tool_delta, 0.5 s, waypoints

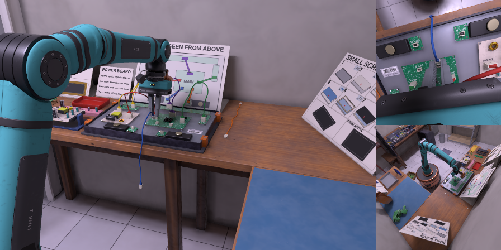R -127 463 1054, -7 98 -19, -95 0 31, 11. Base. Camera 1347, 0 44 90, 100 1 0

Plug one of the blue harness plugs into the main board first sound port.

R479496517500500500497 B500500500
